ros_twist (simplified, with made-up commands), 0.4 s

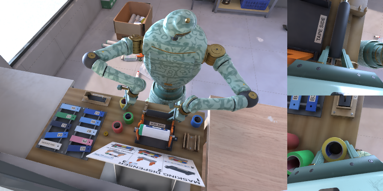R 432 -248 10, 18 -45 -87, -93 -38 1, 59. L 461 54 18, 0 -49 -87, -100 -1 0, 36. Base. Camera 967 43 956, -55 -16 -82, -24 97 -3

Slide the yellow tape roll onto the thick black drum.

right_twist: {linear: {x: 0.000, y: 0.001, z: 0.020}, angular: {x: 0.01, y: 0.00, z: 0.00}}
right_gripper: {position: 0.049}
left_twist: {linear: {x: 0.000, y: 0.002, z: 0.019}, angular: {x: 0.00, y: 0.00, z: 0.00}}
left_gripper: {position: 0.027}
cmd_vel: {linear: {x: 0.000, y: 0.000}, angular: {z: 0.000}}
